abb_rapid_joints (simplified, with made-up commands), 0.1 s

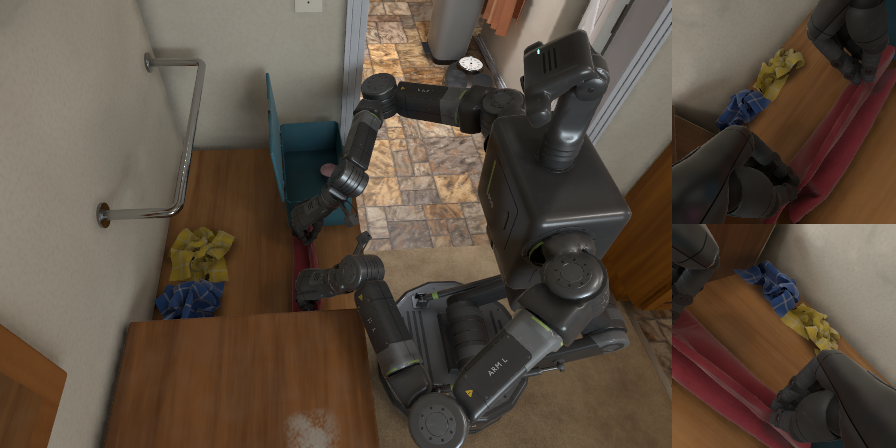R joints 78 39 -86 113 38 -72 69, 509 -96 66, 0 0 -100, 98 18 0, 0, tips 14 40 125, 20 51 126, 4 49 125, -12 48 122, -28 48 109. L joints 68 36 -74 114 37 -74 55, 495 72 67, 0 0 -100, -94 34 0, 0, tips 15 -42 125, 23 -51 126, 4 -50 125, -13 -47 121, -28 -49 110. Torso joints 199. Base. Camera 502 571 1021, -6 -60 -80, -100 5 3
T_ROB_R: MoveAbsJ [78.4,38.9,-86.2,112.5,38.2,-72.4,69.4], v10, fine, tool0;
T_ROB_R: g_MoveTo 0.0;
T_ROB_R: Set_thumb [14.1,39.8,125.3];
T_ROB_R: Set_index [20.1,51.3,125.9];
T_ROB_R: Set_middle [4.3,49.4,125.3];
T_ROB_R: Set_ring [-12.4,47.5,122.0];
T_ROB_R: Set_little [-27.9,48.5,109.2];
T_ROB_L: MoveAbsJ [67.9,36.5,-73.9,113.5,37.1,-74.4,54.5], v10, fine, tool0;
T_ROB_L: g_MoveTo 0.0;
T_ROB_L: Set_thumb [14.9,-42.4,124.6];
T_ROB_L: Set_index [23.0,-51.0,125.9];
T_ROB_L: Set_middle [3.7,-49.6,125.5];
T_ROB_L: Set_ring [-12.6,-47.0,121.3];
T_ROB_L: Set_little [-28.0,-48.7,109.6];
Set_torso [199.5];
Set_base [0.0,0.0,0.0];

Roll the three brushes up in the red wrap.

T_ROB_R: MoveAbsJ [77.6,39.7,-88.1,114.6,36.0,-71.9,71.3], v100, fine, tool0;
T_ROB_R: Set_thumb [17.8,69.7,111.9];
T_ROB_R: Set_index [19.3,33.0,118.8];
T_ROB_R: Set_middle [4.8,43.1,122.0];
T_ROB_R: Set_ring [-12.4,48.3,121.9];
T_ROB_R: Set_little [-27.8,49.2,109.1];
T_ROB_L: MoveAbsJ [65.9,37.0,-74.7,115.3,34.4,-74.5,56.5], v100, fine, tool0;
T_ROB_L: Set_thumb [18.2,-69.2,111.7];
T_ROB_L: Set_index [19.2,-34.6,118.3];
T_ROB_L: Set_middle [4.7,-42.0,121.6];
T_ROB_L: Set_little [-27.9,-48.7,109.6];
Set_base [0.1,-0.2,0.0];
